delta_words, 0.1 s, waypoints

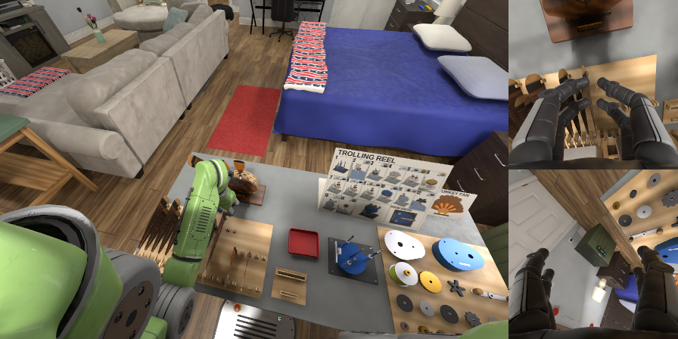R 773 535 -87, 64 77 -2, -50 44 75, 126, tips 18 -74 147, 18 74 147, -18 74 147, -18 -74 147. L -109 665 338, 3 99 12, 91 2 -41, 10, tips 19 13 146, 18 -13 147, -18 -13 147, -18 13 147. Base. Head 12 52. Camera 811, 0 79 62, 100 0 0

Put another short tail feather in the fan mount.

R away 1t500500500i500500500m500500500r500500500 L right 7 down 6 near 11 tipnear 2 cw 6 tipright 1 close 1t500501499i500499499m500500499r500500499 B500500500 E495500
